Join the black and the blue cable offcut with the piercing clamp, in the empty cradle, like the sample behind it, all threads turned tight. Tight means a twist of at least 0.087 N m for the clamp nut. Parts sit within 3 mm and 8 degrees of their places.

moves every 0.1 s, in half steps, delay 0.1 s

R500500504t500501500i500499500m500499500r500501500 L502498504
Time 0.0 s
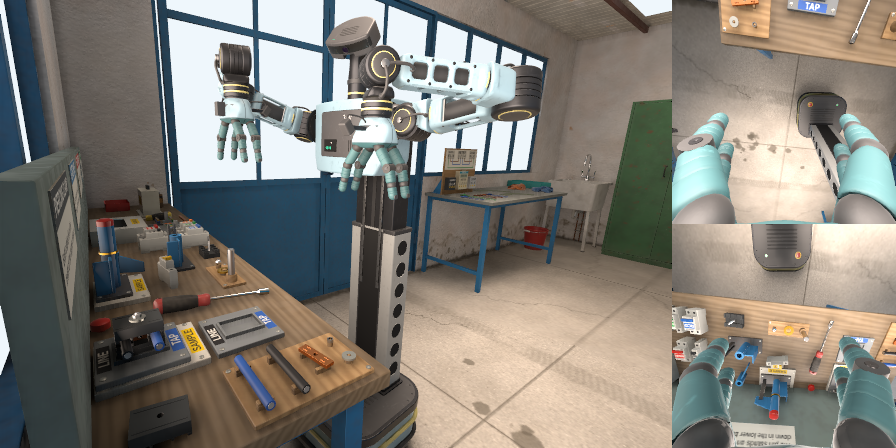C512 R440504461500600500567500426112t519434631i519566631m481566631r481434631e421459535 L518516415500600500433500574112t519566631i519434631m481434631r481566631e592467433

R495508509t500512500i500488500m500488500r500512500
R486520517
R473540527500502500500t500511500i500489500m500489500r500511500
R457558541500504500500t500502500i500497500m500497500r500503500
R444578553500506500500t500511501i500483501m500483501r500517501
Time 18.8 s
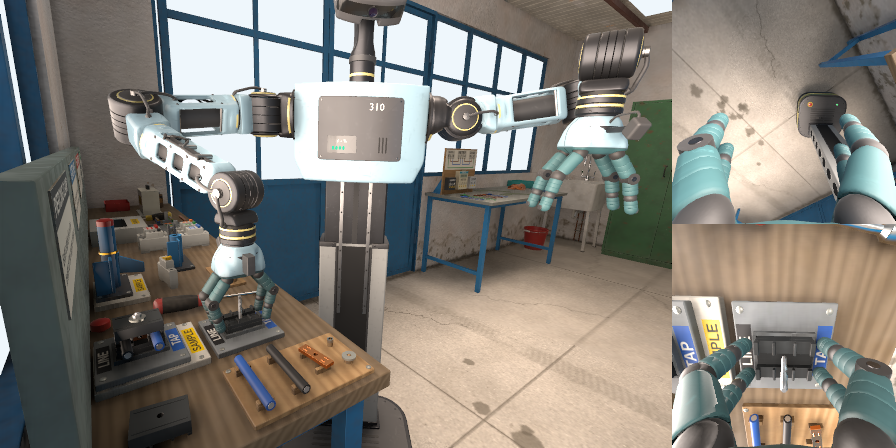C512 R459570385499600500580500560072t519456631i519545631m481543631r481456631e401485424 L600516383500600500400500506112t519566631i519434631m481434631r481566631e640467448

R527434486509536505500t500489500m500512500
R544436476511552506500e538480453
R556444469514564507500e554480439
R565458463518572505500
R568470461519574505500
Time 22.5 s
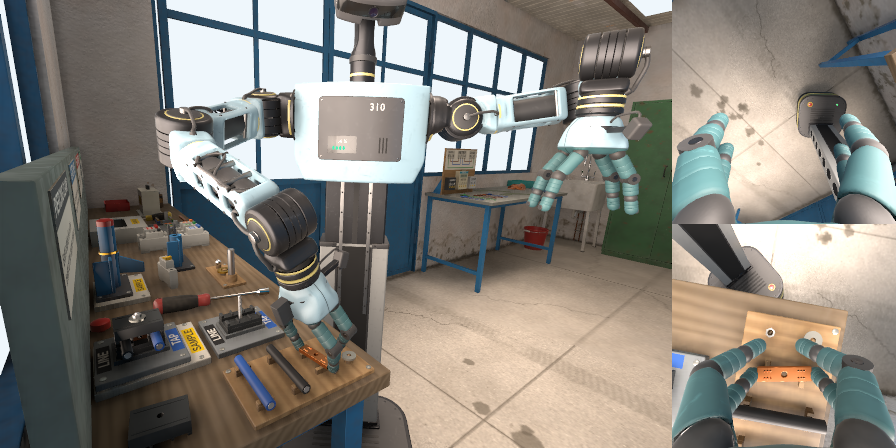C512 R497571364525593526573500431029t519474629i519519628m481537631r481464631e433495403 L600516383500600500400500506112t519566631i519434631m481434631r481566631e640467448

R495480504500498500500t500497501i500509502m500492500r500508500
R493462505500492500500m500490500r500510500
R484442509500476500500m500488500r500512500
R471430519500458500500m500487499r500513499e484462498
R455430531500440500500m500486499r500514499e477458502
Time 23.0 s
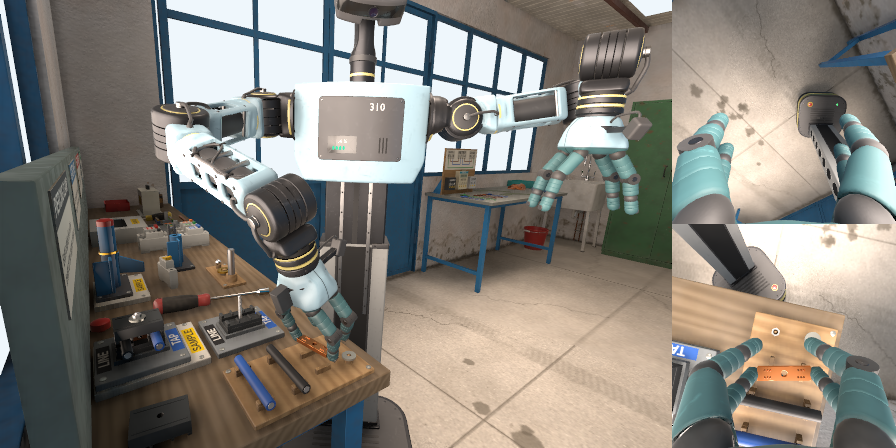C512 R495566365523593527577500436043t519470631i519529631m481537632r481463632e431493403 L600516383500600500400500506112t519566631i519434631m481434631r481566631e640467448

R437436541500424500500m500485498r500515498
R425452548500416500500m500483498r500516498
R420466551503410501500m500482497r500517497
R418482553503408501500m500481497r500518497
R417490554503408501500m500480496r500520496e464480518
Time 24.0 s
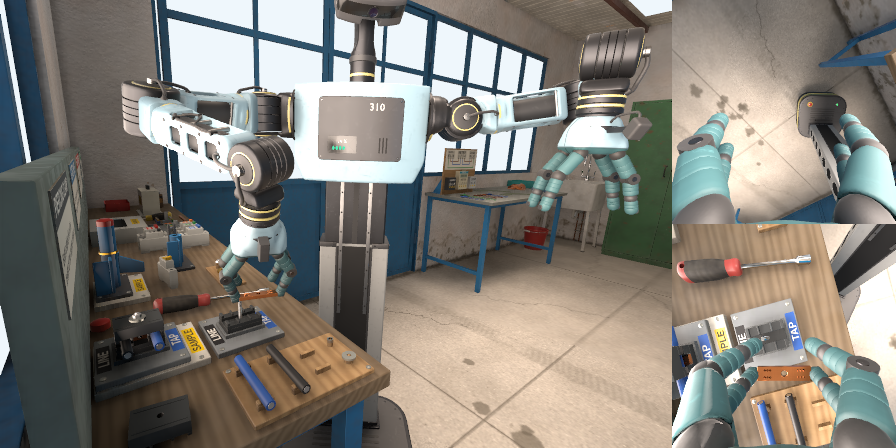C512 R466555383486594532592500540043t519470631i519529631m481536632r481464632e415483409 L600516383500600500400500506112t519566631i519434631m481434631r481566631e640467448

R444506536501464502500m500473494r500526494
R465508524m500472493r500527493
R480508513r500528493
R492508508m500470492r500529492
Rr500530492
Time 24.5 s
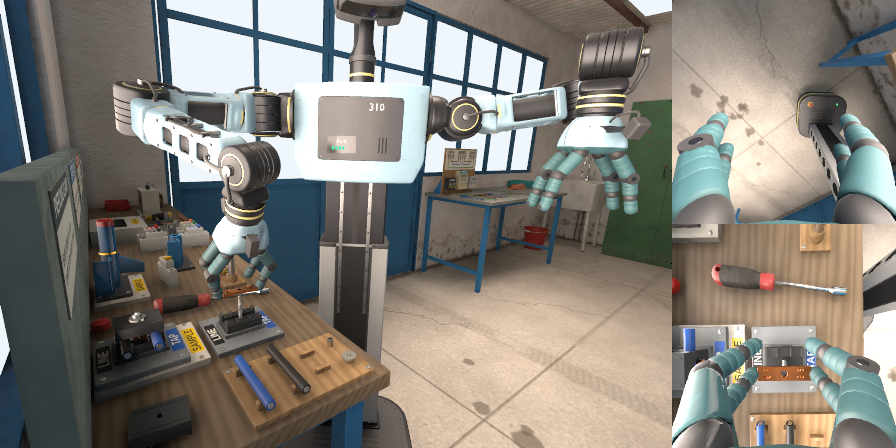C512 R457556388479594529582500558043t519470631i519529631m481536632r481464632e408482415 L600516383500600500400500506112t519566631i519434631m481434631r481566631e640467448

Rm500468491r500531492
Rm500467490r500532491
Rr500533490
Rm500466489r500534490
Rm500465488r500535489
Rm500464488r500536489
Rm500463487r500537488
Rm500462487
Rm500461486r500538487
Rr500539486
R498500501502498499500m500460486r500540486
R500498500506498504500m500459485r500541485
R502498499511498506500
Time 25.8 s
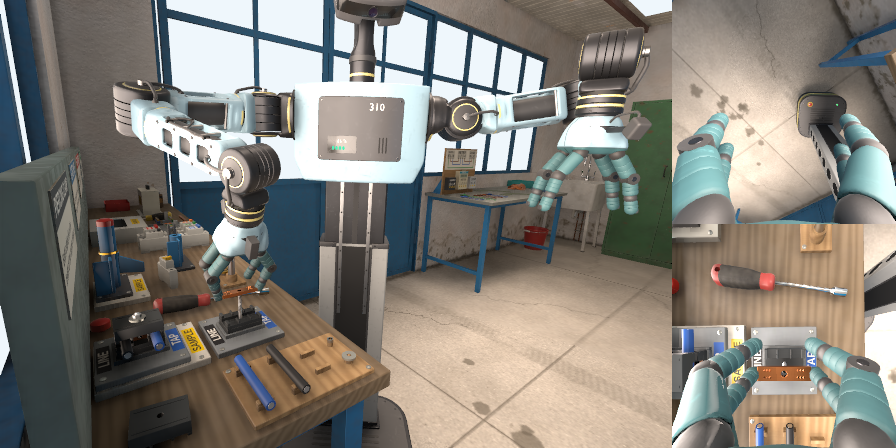C512 R457557388479593529581500558043t519470631i519529631m481536631r481464632e408483415 L600516383500600500400500506112t519566631i519434631m481434631r481566631e640467448

Rm500458485r500542485
R500500500508500503500m500457484r500543484
hold
Rm500456484r500544484
R499500503
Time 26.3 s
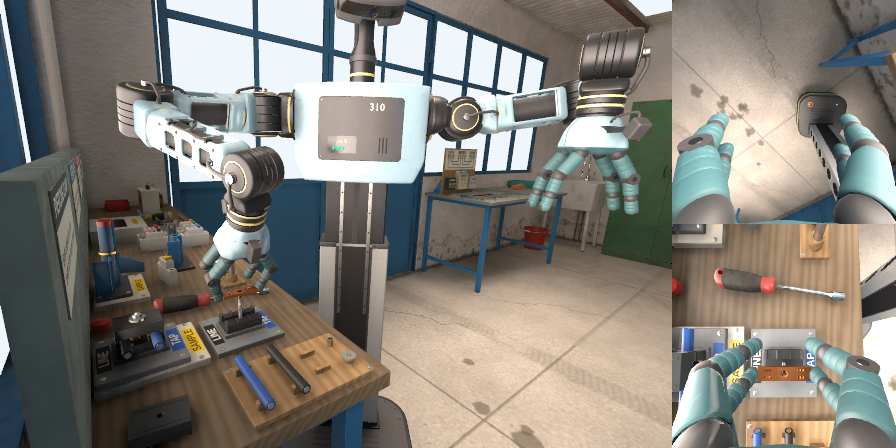C512 R457557388476591534581499559043t519470631i519529631m481536631r481464632e411483413 L600516383500600500400500506112t519566631i519434631m481434631r481566631e640467448

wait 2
R499500503
R499502503
R499506503
R499510503
R499516503
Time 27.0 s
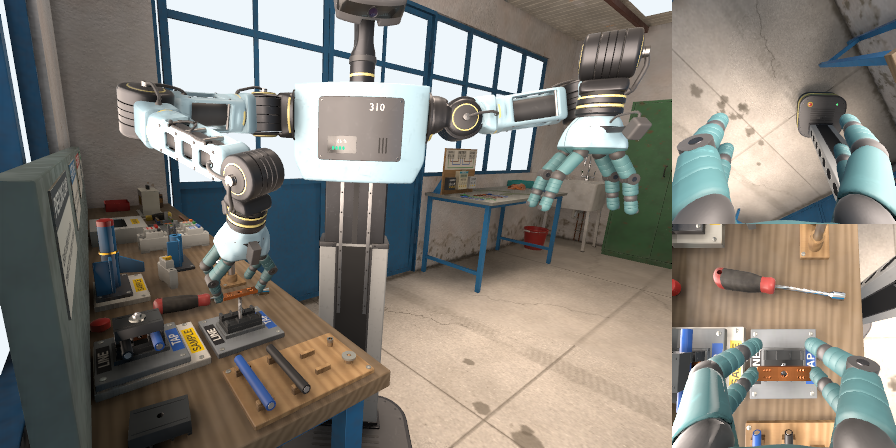C512 R457557388476591534581499559043t519470631i519529631m481536631r481464632e411484413 L600516383500600500400500506112t519566631i519434631m481434631r481566631e640467448

R499522503
R499528503
R499532503e508508494
R499534503
R499532503
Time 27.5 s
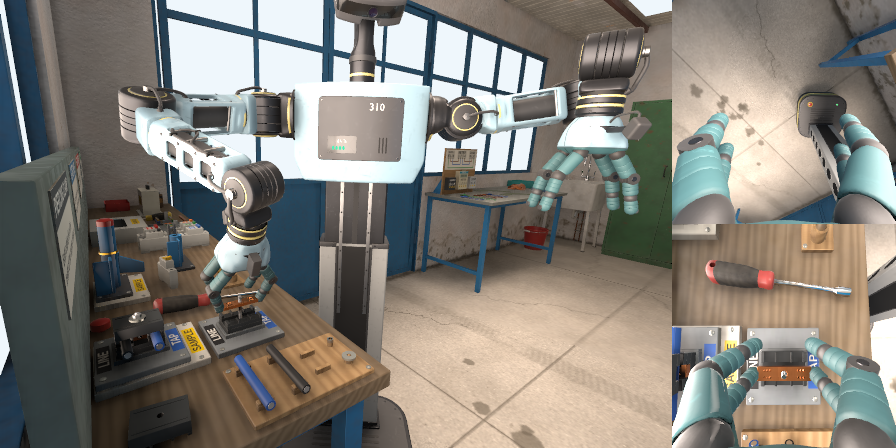C512 R457563388476591534581499559043t519470631i519529631m481536631r481464632e412485412 L600516383500600500400500506112t519566631i519434631m481434631r481566631e640467448

R499528503
R498522501
R498518501
R498514501
R499510503
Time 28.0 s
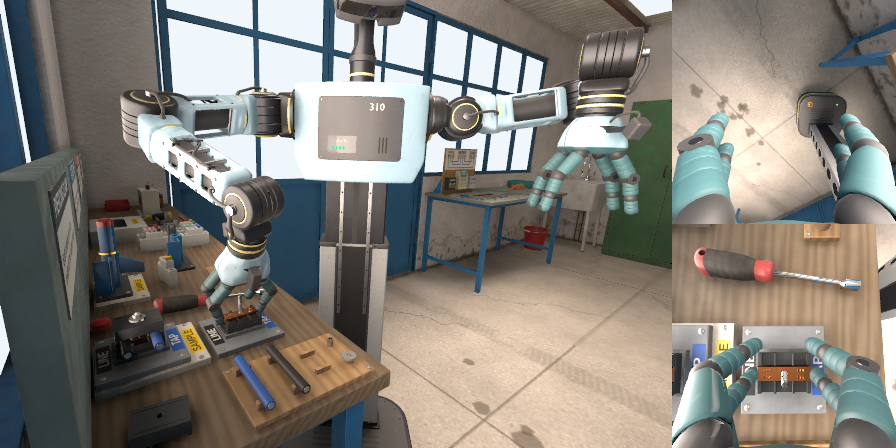C512 R457568388476591534581499559043t519470631i519529631m481536631r481464632e413487411 L600516383500600500400500506112t519566631i519434631m481434631r481566631e640467448

R499508503
hold
hold
hold
Rt500492500i500508500m500462487r500538487
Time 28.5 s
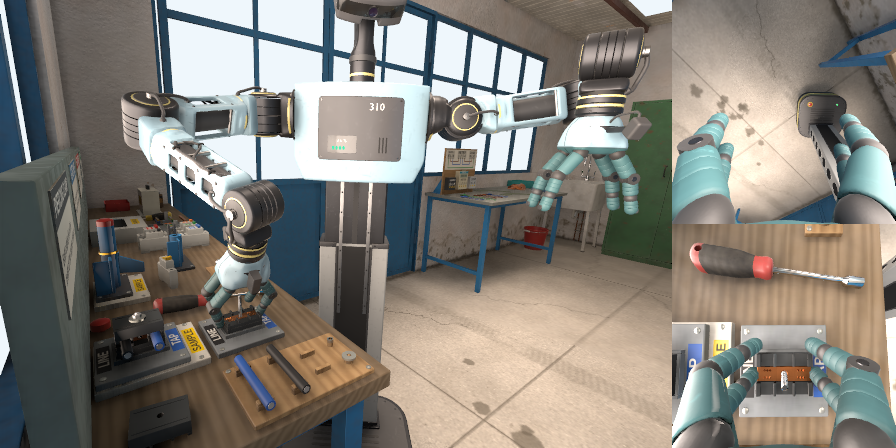C512 R457569388476591534581499559043t519470631i519529631m481536631r481464632e414488411 L600516383500600500400500506112t519566631i519434631m481434631r481566631e640467448

R499502503t500484500i500517500m500470492r500530492
R499500503i500515500m500472493r500528493
R500498500t500491500m500474494r500527494
R508488492m500475495r500525494
R515478480497500497500m500477495r500523495
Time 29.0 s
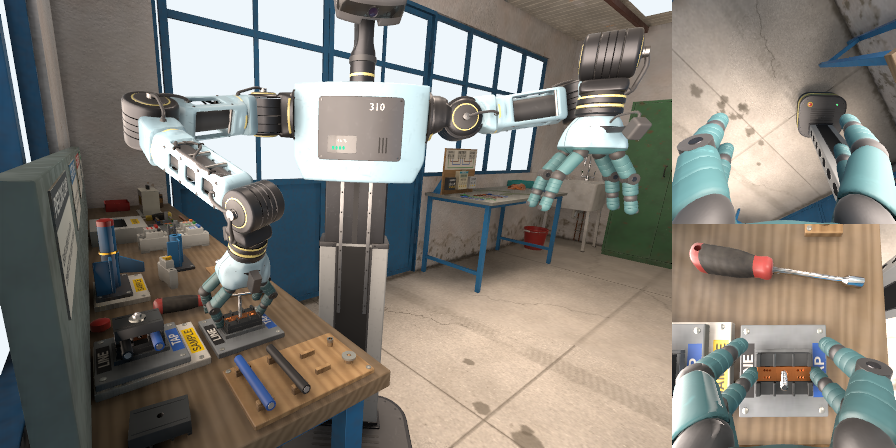C512 R457569388476591534581499559074t519455631i519545631m481536631r481464632e414488411 L600516383500600500400500506112t519566631i519434631m481434631r481566631e640467448

R532472460490500493500m500479496r500521496
R551474436482502488500m500481497r500520496
R569482413472502482500m500483497r500518497
R580488399464500477500m500485498r500516497
R581492397460500474500m500486498r500515498e534496478
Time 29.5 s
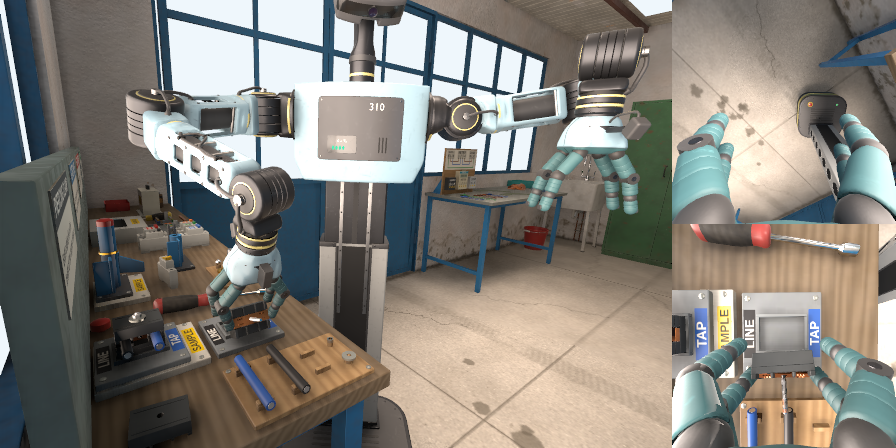C512 R466565377482595526581499558075t519454631i519545631m481536631r481463632e418487408 L600516383500600500400500506112t519566631i519434631m481434631r481566631e640467448

R579494402460500474500m500488498r500513498
R569496413466500478500m500490499r500511498
R560498423472500482500m500491499r500509499
R548502440481500486500m500493499r500507499
R536504453487500490500m500495499r500506499
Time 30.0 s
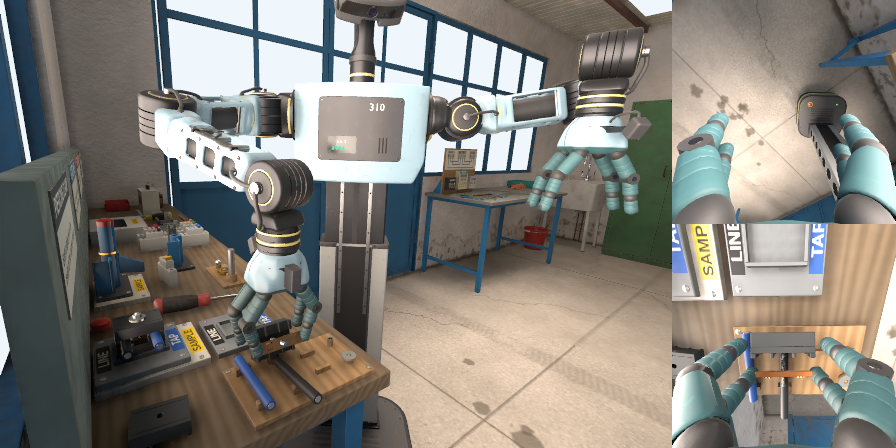C512 R480565359497600504581500558075t519454631i519545631m481537631r481463631e425488404 L600516383500600500400500506112t519566631i519434631m481434631r481566631e640467448

R521506473m500496499r500504499
R510506487m500498500r500502500
R503506497m500499500r500501500
R500504500m500501500r500499500
Rm500502500r500498500
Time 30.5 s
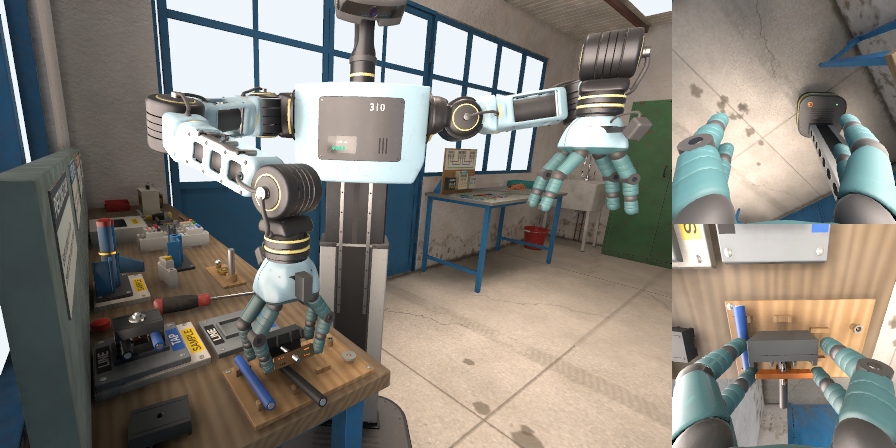C512 R484566354500600500581500558075t519454631i519545631m481538631r481462631e429489403 L600516383500600500400500506112t519566631i519434631m481434631r481566631e640467448

Rm500503500r500496500
Rm500505500r500495500
Rm500506500r500494500
Rr500495500
hold
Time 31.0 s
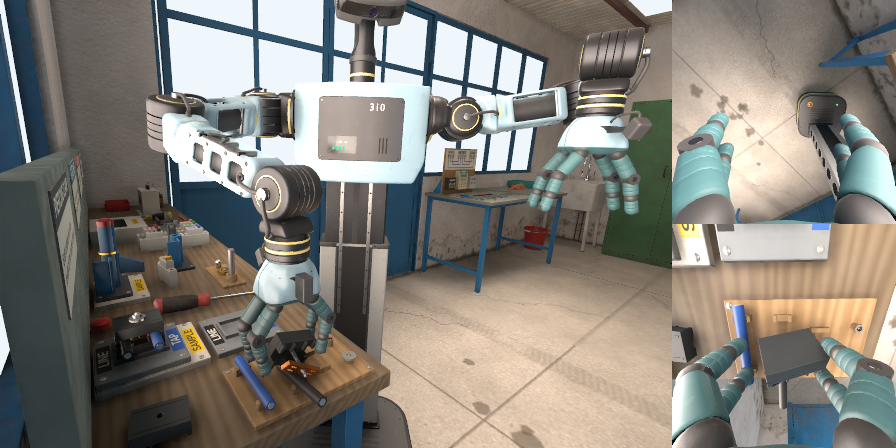C512 R484566354500600500581500558076t519454631i519546631m481544631r481457631e429489403 L600516383500600500400500506112t519566631i519434631m481434631r481566631e640467448

Rm500502500
hold
hold
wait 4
R499500503t500492500i500508500m500508500r500491500
R500500504t500485500i500516500m500516500r500483500
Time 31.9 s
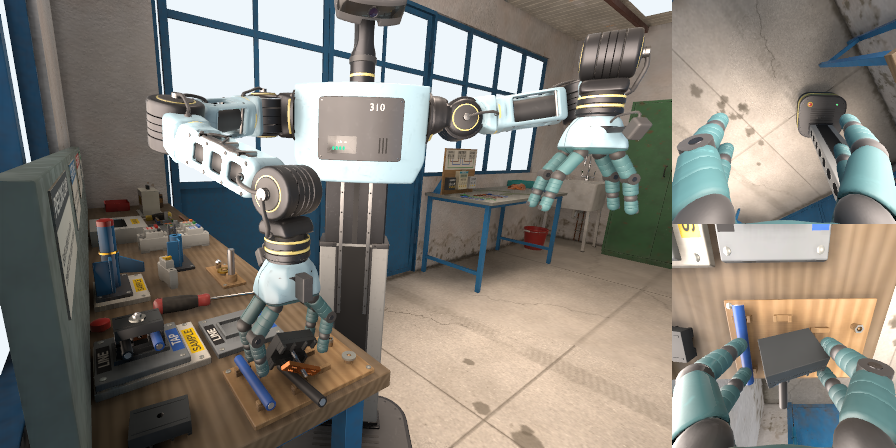C512 R484566354500600500581500558076t519454631i519546631m481546631r481454631e429489403 L600516383500600500400500506112t519566631i519434631m481434631r481566631e640467448

R503500507t500486500r500485500
R506498508
R506498508t500497500
R505498507
R504498505
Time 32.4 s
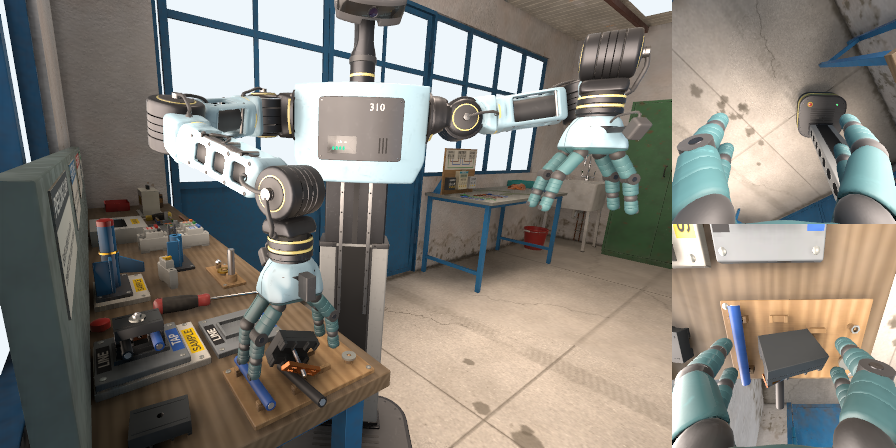C512 R485566355500600500581500558107t519438631i519561631m481562631r481438631e429489403 L600516383500600500400500506112t519566631i519434631m481434631r481566631e640467448

R502500505
hold
hold
hold
R508498488
R520498471
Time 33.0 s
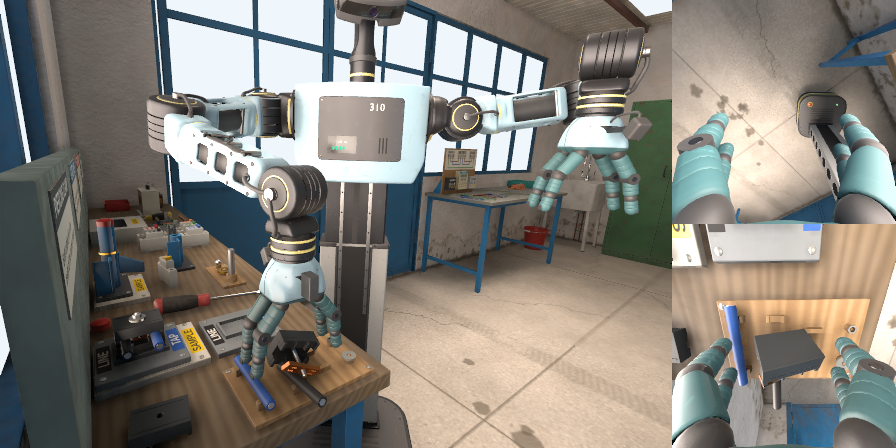C512 R486566355500600500581500558108t519438631i519562631m481562631r481438631e430490402 L600516383500600500400500506112t519566631i519434631m481434631r481566631e640467448

R536496452
R549498437
R557496425497500499500
R563496420494500496500
R573498427489500494500
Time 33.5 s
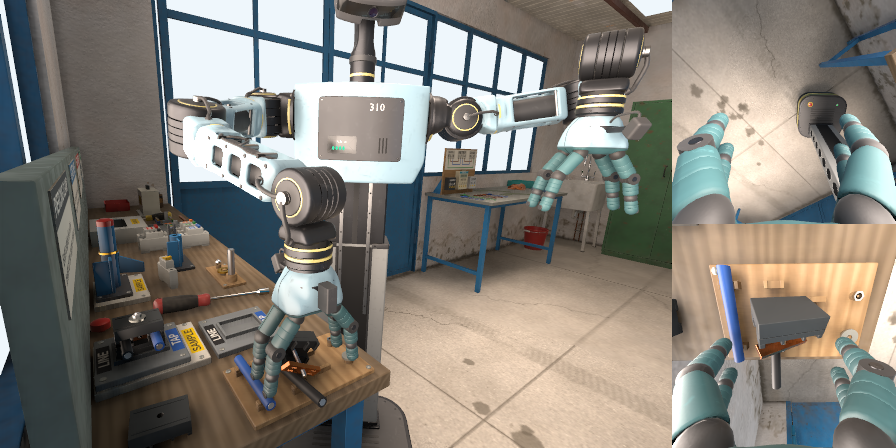C512 R493566346500600501581499558108t519438631i519562631m481562631r481438631e441491399 L600516383500600500400500506112t519566631i519434631m481434631r481566631e640467448

R579502441483500490500
R582506468482500488500
R578508494482500488500e542504501
R564508511
R548508520491500495500
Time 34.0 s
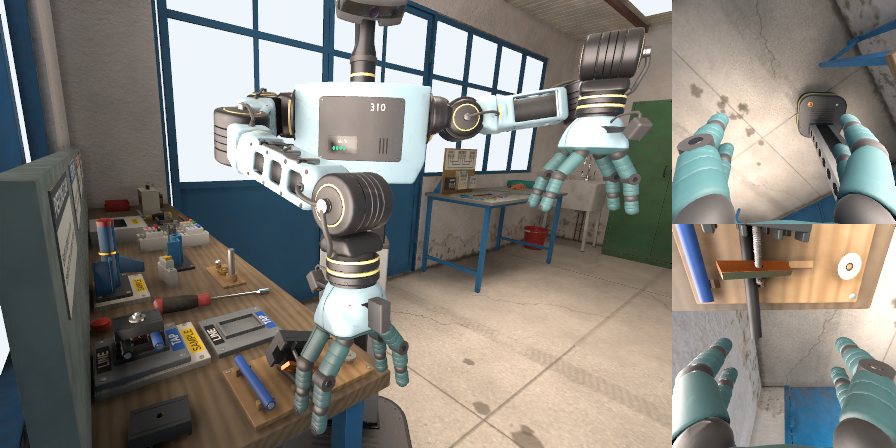C512 R508567335506600493581500558108t519438631i519562631m481562631r481438631e459494398 L600516383500600500400500506112t519566631i519434631m481434631r481566631e640467448

R528508518494500496500
R514510511
R503510507
R500508504
hold
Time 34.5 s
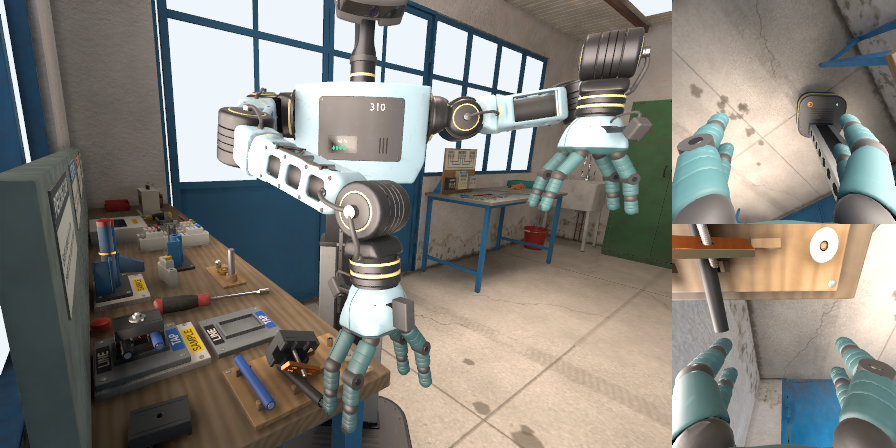C512 R515569337508599488581500558108t519438631i519562631m481562631r481438631e460494398 L600516383500600500400500506112t519566631i519434631m481434631r481566631e640467448

hold
hold
hold
R496500506
R493500510
R490500513
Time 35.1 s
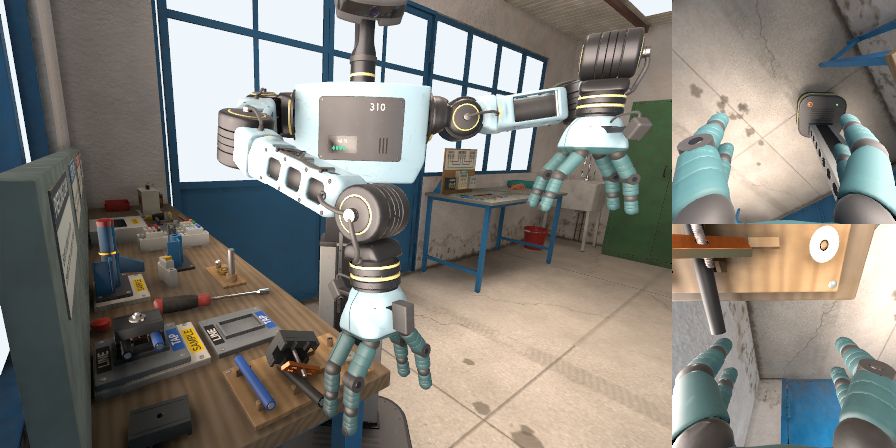C512 R515570338509599488581500558108t519438631i519562631m481562631r481438631e460494399 L600516383500600500400500506112t519566631i519434631m481434631r481566631e640467448

R490500513
R490500513
R490500513
R490502513
R490502513
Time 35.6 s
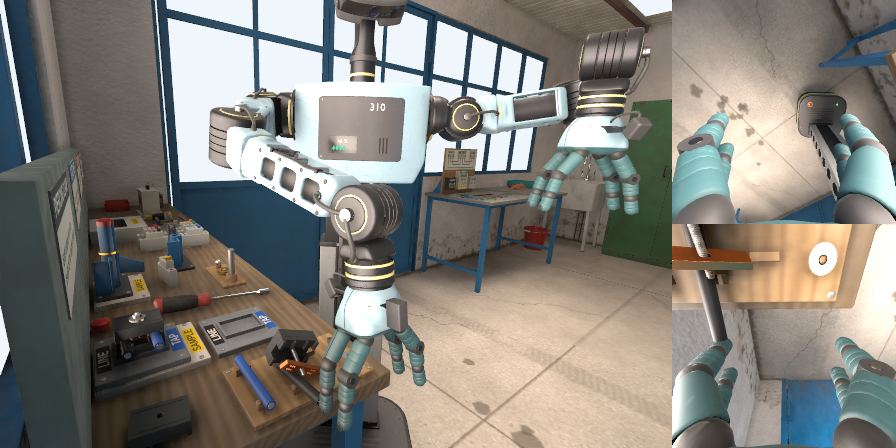C512 R513570340509599488581500558107t519438631i519562631m481562631r481438631e456494398 L600516383500600500400500506112t519566631i519434631m481434631r481566631e640467448

R491502510
R493500510
hold
hold
R498498501
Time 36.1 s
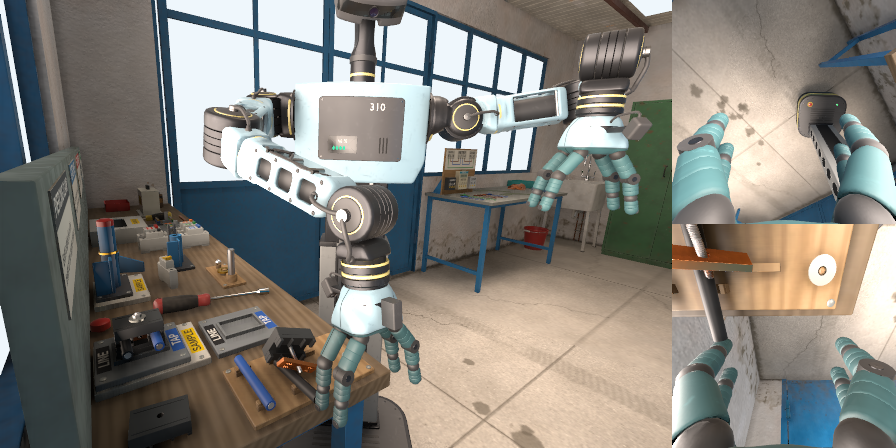C512 R512570341508599488581500558107t518438631i519562631m481562631r481438631e454494398 L600516383500600500400500506112t519566631i519434631m481434631r481566631e640467448

R501498497
R503498497
R503496497
hold
hold
R498498501
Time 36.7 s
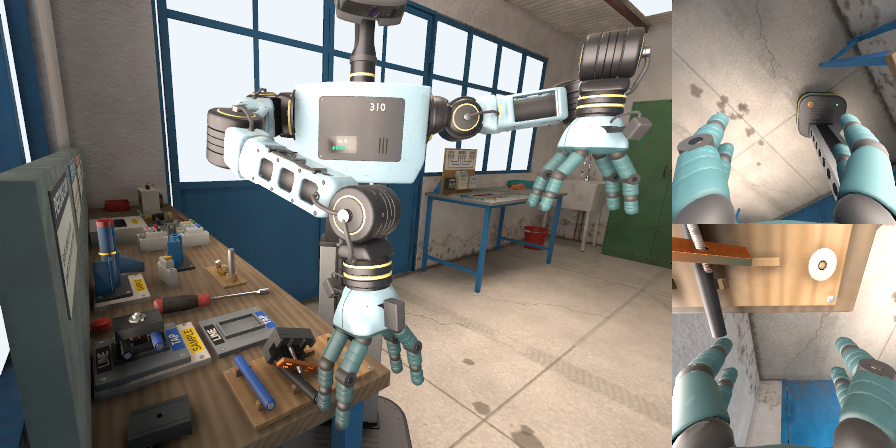C512 R513570340508599488581500558107t519438631i519562631m481562631r481438631e455494398 L600516383500600500400500506112t519566631i519434631m481434631r481566631e640467448

hold
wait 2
R499478503t500512500i500488500m500488500r500512500
R499456503501500502500
R495428504504500509500t500502500i500498500m500499500r500501500
R488410512508502518500t500504501i500491501m500491501r500509501
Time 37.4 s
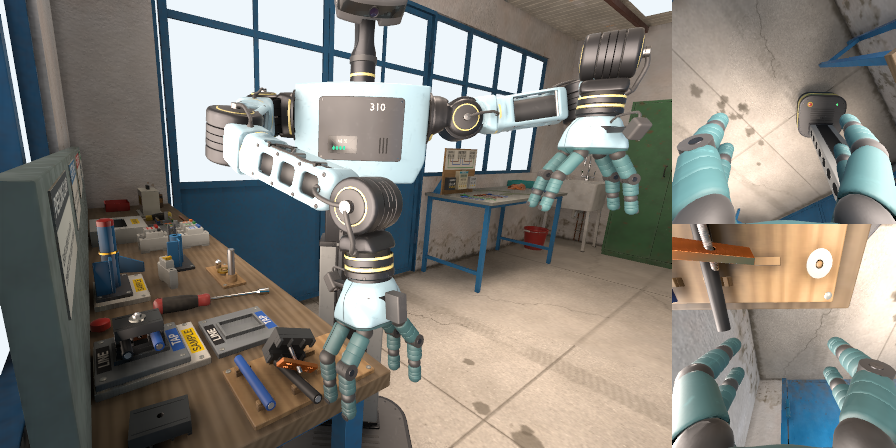C512 R513567340508599488581500558088t519449631i519552631m481552632r481447632e455493398 L600516383500600500400500506112t519566631i519434631m481434631r481566631e640467448

R466412532514504533500t500502500i500497500m500498500r500502500
R443424555519506548500t500509500i500488501m500488501r500512501e515444494
R424450575525508561500t500512500i500483500m500483500r500517500
R412472584527508567500t500500499i500498500m500499500r500501500
R412492582527508562500t500495500i500507499m500507499r500494499
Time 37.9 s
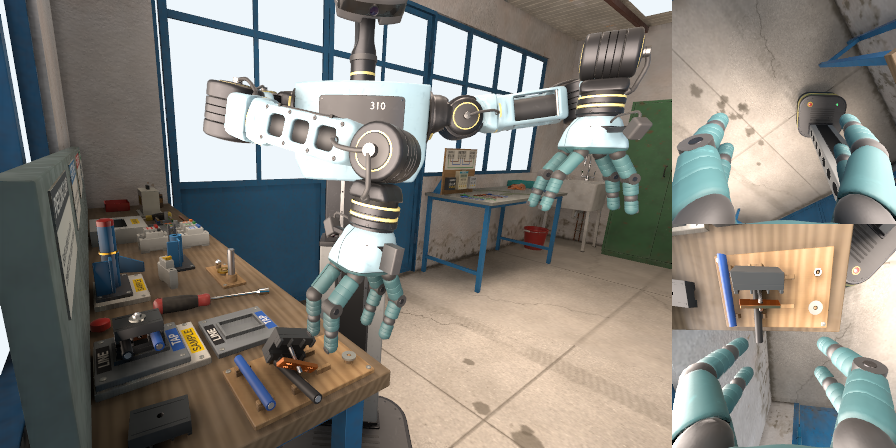C512 R504553348481598499581516556067t519457632i519540632m481540633r481459633e456484397 L600516383500600500400500506112t519566631i519434631m481434631r481566631e640467448

R418508573523508553500t500493500i500511499
R433520556518506540500t500497500m500506499r500494499
R449528538511504526500
R467524523506502515500
R480518513
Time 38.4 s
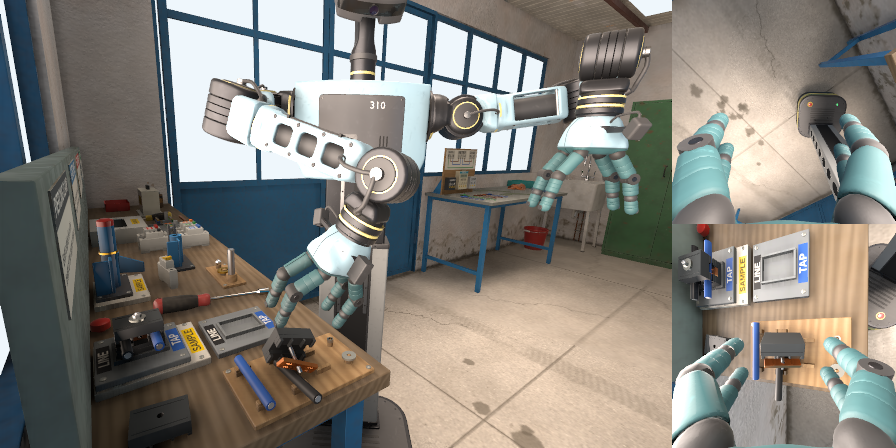C512 R490555359454588512576532556083t519450632i519550631m481550632r481450631e456484397 L600516383500600500400500506112t519566631i519434631m481434631r481566631e640467448

hold
R493506505
hold
hold
hold
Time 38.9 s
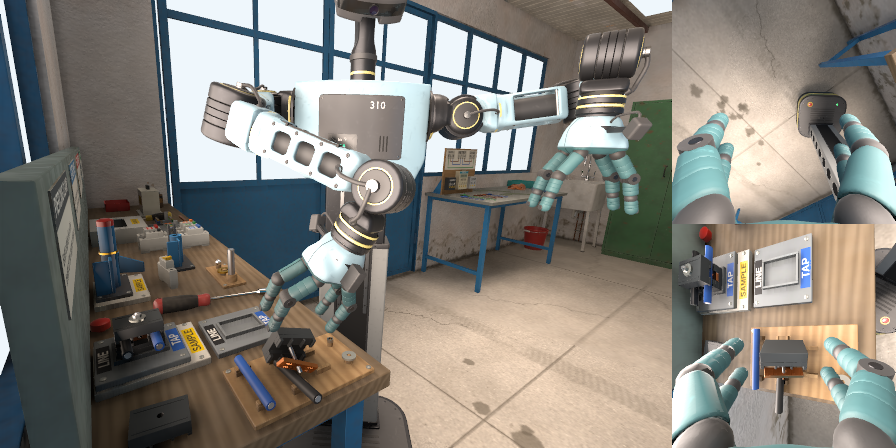C512 R488557361452587513575533556083t519450632i519550631m481550631r481450631e456485397 L600516383500600500400500506112t519566631i519434631m481434631r481566631e640467448

hold
R495506502501502502500t500504500i500496500m500496500r500504500
R493512503503504503500
R488520503i500496500
R486524504t500504500i500496500m500496500r500504500
R485524505500502500500t500499500i500499500m500500499r500501500
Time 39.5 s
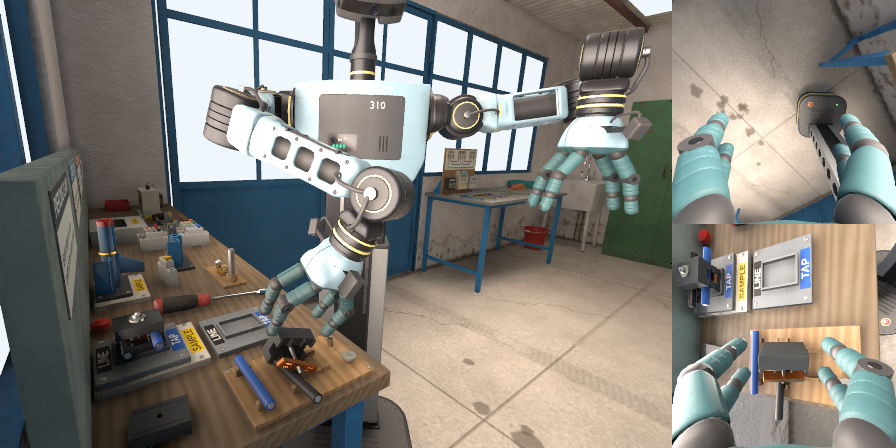C512 R487559361451586515576534556076t519454632i519546631m481547631r481454631e456487397 L600516383500600500400500506112t519566631i519434631m481434631r481566631e640467448

R485520506t500504500i500493500m500494500r500507500
R490514507t500502500i500498500m500498500r500502500
R493508505t500505500i500493500m500492500r500507500
Rt500499500i500500499m500499500r500500499
Rt500499500i500501500m500501500r500499500
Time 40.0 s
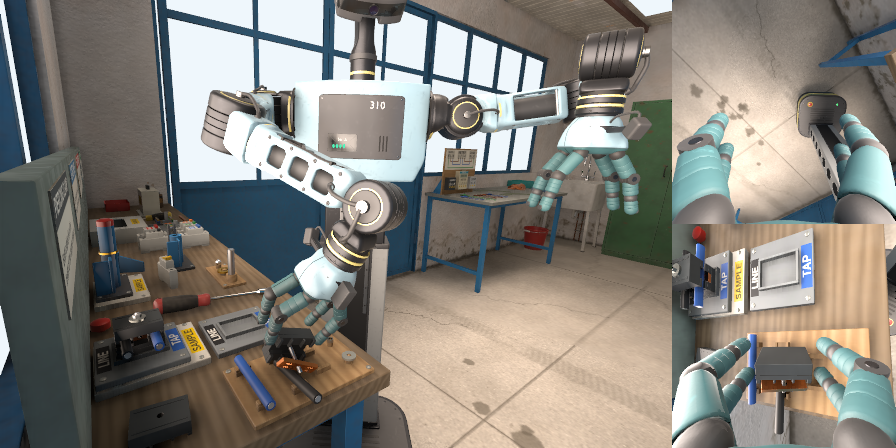C512 R485562361451586515576534555066t519458632i519541631m481541631r481459631e455489397 L600516383500600500400500506112t519566631i519434631m481434631r481566631e640467448

Ri500503500
hold
R497500503r500499500
hold
Rt500505500i500495500m500494500r500505500
Rt500510500m500490500r500510500
Rm500495500r500504500
Rt500504500i500495500m500495500r500505500
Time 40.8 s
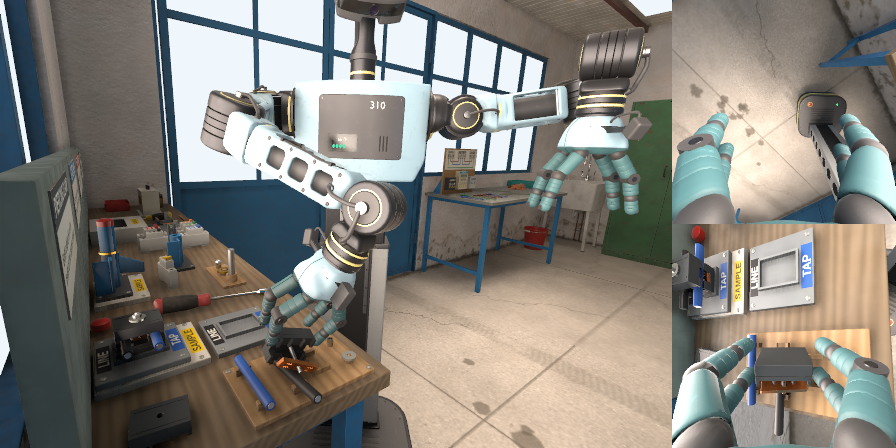C512 R485563361451586515576534555060t519463632i519539631m481538631r481462631e455489397 L600516383500600500400500506112t519566631i519434631m481434631r481566631e640467448

Rt500502500i500495500m500501500r500499500
Ri500499500m500499500r500500499
Rt500505499i500495499m500493499r500506499
Rt500509498i500489498m500486498r500514498
Rt500513497i500481497m500479496r500521497
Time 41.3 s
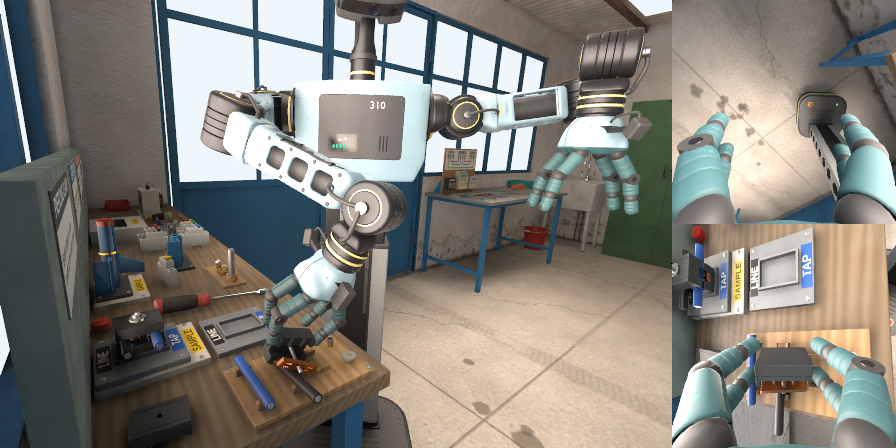C512 R485563361451586515576534555049t519469631i519534631m481537631r481462631e455489397 L600516383500600500400500506112t519566631i519434631m481434631r481566631e640467448

Rt500496500i500501500m500496500r500505500
Ri500507501m500496500r500505500
Rm500495500r500506500
Ri500505501m500494500r500507500
Rm500493500r500508500
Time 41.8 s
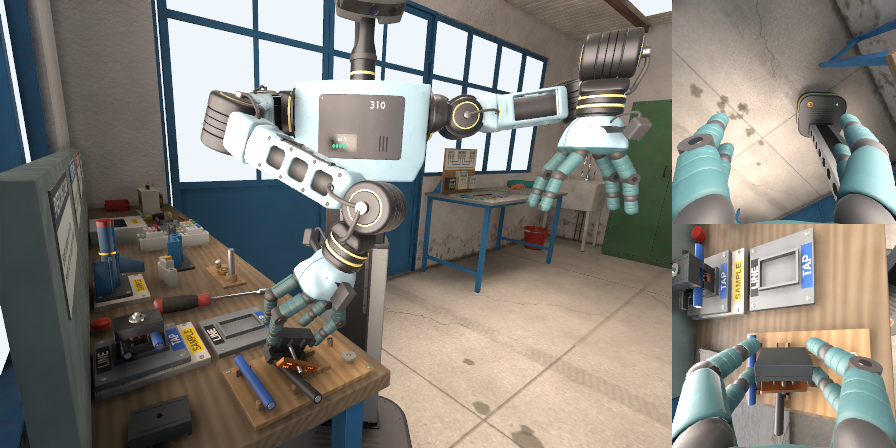C512 R485563361451586515576534555048t519467631i519532631m481537631r481462631e455489397 L600516383500600500400500506112t519566631i519434631m481434631r481566631e640467448

Rm500492500r500509500
Rr500510499
Rm500491499r500511499
Rt500505501i500495500m500497500r500503500
Rm500499500r500501500
Rt500505500i500495500m500500499r500500499
Rt500501499i500497499m500495499r500505499
Rt500504498i500492498m500488498r500512498
Rt500508498i500485496m500481497r500520497
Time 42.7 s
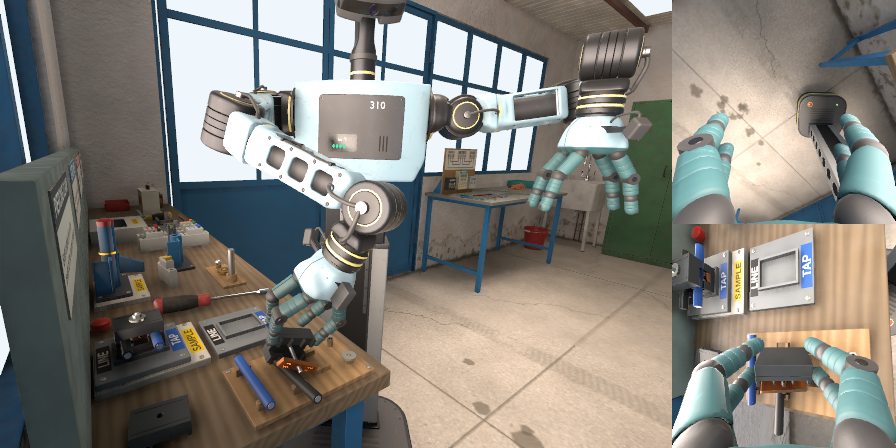C512 R485563361451586515576534555040t519472631i519528631m481537631r481462631e455489397 L600516383500600500400500506112t519566631i519434631m481434631r481566631e640467448

Rt500510497i500484495m500478496r500523496
Rt500507498
Rt500503499i500495498r500521496
Rt500499501i500501501m500482497r500518497
Rt500491503i500515505m500489500r500511500
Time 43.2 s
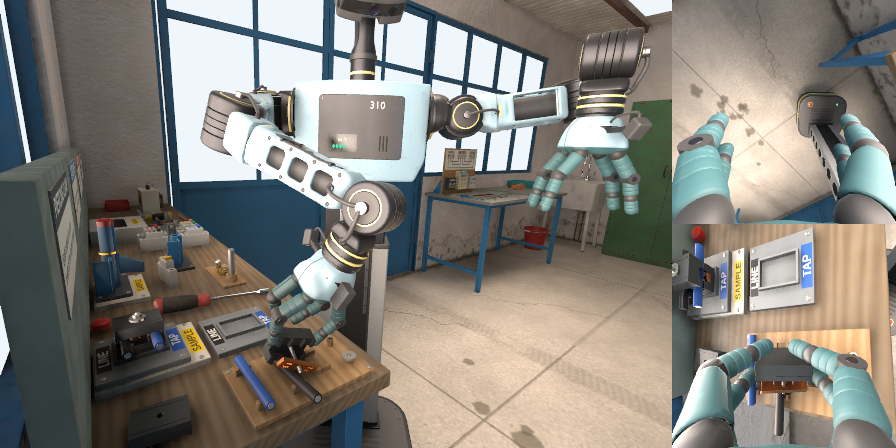C512 R485563361451586515576534555014t519482628i519512626m481536631r481463631e455489397 L600516383500600500400500506112t519566631i519434631m481434631r481566631e640467448

Rm500488500r500513500
Rm500486500r500515500
Rm500484499r500517499
Rm500482498r500519498
Rm500480497r500521497
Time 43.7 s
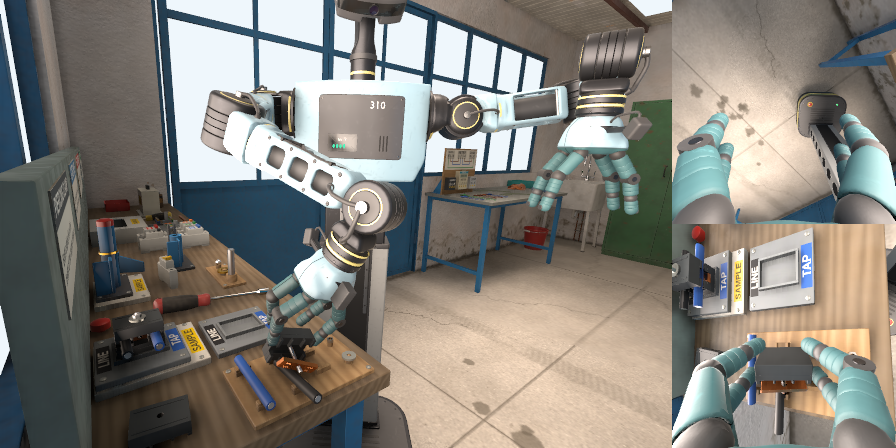C512 R485563361451586515576534555037t519473631i519526631m481536632r481463632e455489397 L600516383500600500400500506112t519566631i519434631m481434631r481566631e640467448

Rm500479496r500523496
Rm500477496r500525496
Rm500476495r500526495
Rm500474494r500528494
Rm500473494r500529494
Rm500471493r500531493
Rm500470492r500533492
Rm500468491r500534491
Rm500467491r500536490
Rm500466490r500537489
Rm500464489r500538488
Rm500463488r500540487
Rm500462487r500541486
Rm500460486r500542485
Rm500459485r500544484
Rm500458484r500545483
Rm500457483r500546482
Rm500456483r500547482
hold
Rm500455482
Rm500454482
R497498503497498499500
R496496506490496493500
R491492510481492486500
R488486516469488479500
R484482522459482470500
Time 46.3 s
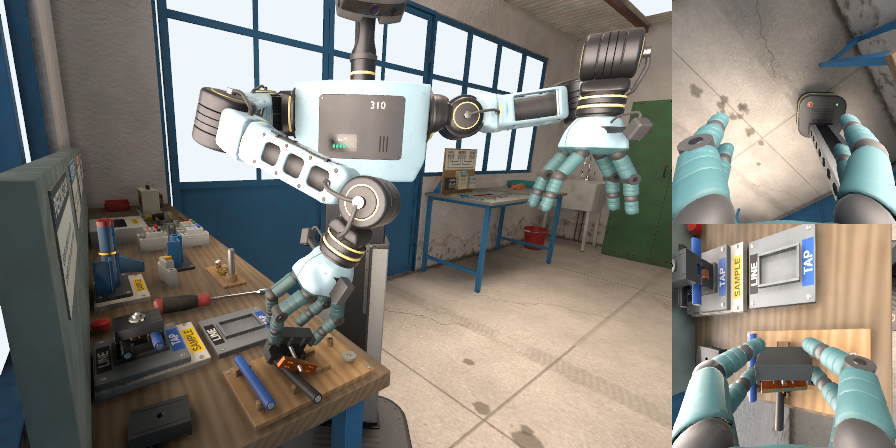C512 R485562362454589508576534555037t519473631i519527631m481535632r481464632e452487397 L600516383500600500400500506112t519566631i519434631m481434631r481566631e640467448

R482478528452478464500
R475476533453480462500
R463478536464484463500e375472548
R450482540475490463500e374478562
R438488543482492458500
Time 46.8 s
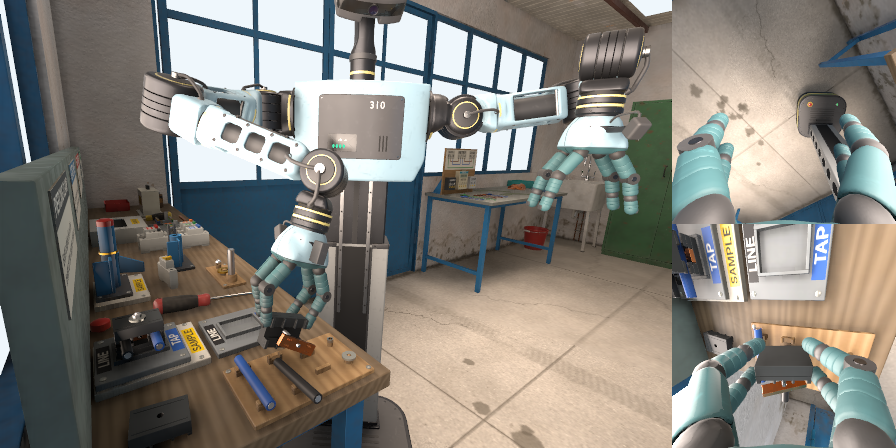C512 R480559366477594477577533555037t519473631i519527631m481535632r481464632e428481402 L600516383500600500400500506112t519566631i519434631m481434631r481566631e640467448

R433496547484492453500
R435506550482492449500
R438514553482492449500
R441522554482492449500
R448526551482494453500
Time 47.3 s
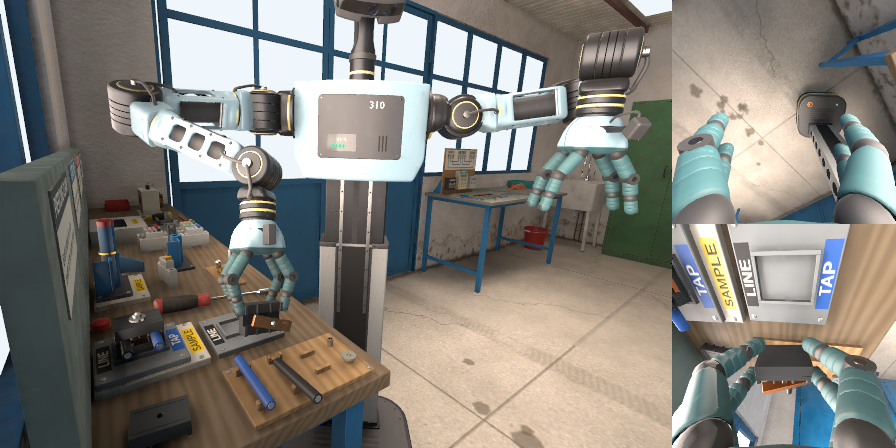C512 R469559374509593465581513556037t519473631i519527631m481535632r481464632e402481422 L599516383500600500400500506112t519566631i519434631m481434631r481566631e640467448

R459532542486494463500
R472532530489496474500
R483526516494498485500
R492518508
R497510503
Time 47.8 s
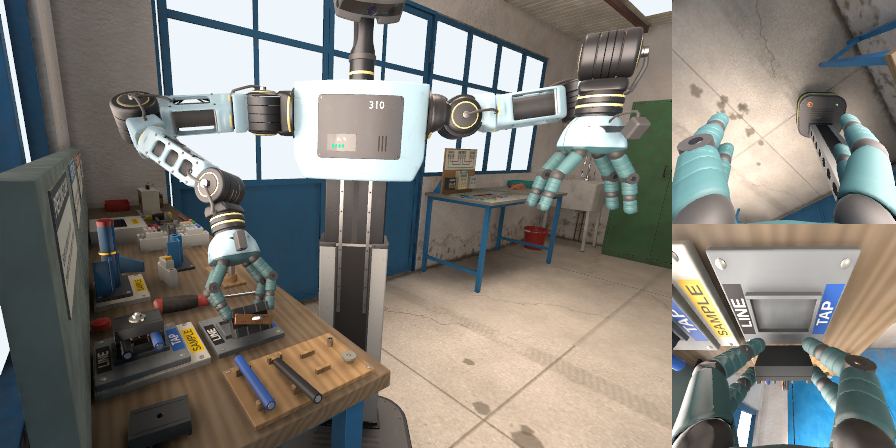C512 R463565380529586459581501559037t519473631i519527631m481535632r481464632e391484443 L599516383500600500400500506112t519566631i519434631m481434631r481566631e640467448

R499504503499500498500
hold
hold
hold
hold
R503504501494500496500
